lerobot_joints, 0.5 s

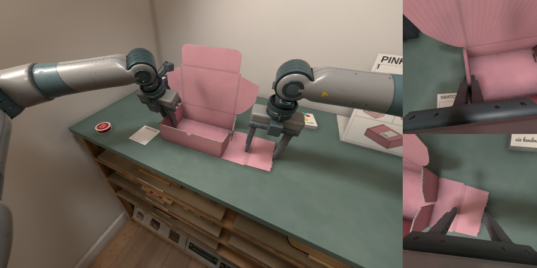R joints 99 31 -90 113 -88 88 -92, 563 -93 16, 13 4 -99, -10 -99 -5, 81. L joints 98 51 -89 115 79 -81 53, 635 240 33, 37 -8 -92, -21 -98 -1, 9. Torso joints 548. Base. Head 12 40. Camera 135 18 423, 75 16 -65, 21 -98 0
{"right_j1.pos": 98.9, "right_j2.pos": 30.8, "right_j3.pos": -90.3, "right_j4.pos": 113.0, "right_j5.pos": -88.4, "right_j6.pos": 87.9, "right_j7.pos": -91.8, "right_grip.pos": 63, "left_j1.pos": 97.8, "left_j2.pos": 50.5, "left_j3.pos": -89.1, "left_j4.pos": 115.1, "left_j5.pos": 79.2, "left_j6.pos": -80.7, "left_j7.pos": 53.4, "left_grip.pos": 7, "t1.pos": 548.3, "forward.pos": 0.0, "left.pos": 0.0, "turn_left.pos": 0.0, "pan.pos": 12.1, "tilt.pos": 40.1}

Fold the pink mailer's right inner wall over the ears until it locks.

{"right_j1.pos": 99.8, "right_j2.pos": 29.7, "right_j3.pos": -91.5, "right_j4.pos": 116.5, "right_j5.pos": -95.3, "right_j6.pos": 89.1, "right_j7.pos": -74.2, "right_grip.pos": 62, "left_j1.pos": 97.0, "left_j2.pos": 50.4, "left_j3.pos": -89.4, "left_j4.pos": 114.7, "left_j5.pos": 79.4, "left_j6.pos": -79.9, "left_j7.pos": 52.8, "left_grip.pos": 3, "t1.pos": 547.6, "forward.pos": 0.0, "left.pos": 0.1, "turn_left.pos": 0.0, "pan.pos": 12.2, "tilt.pos": 40.1}
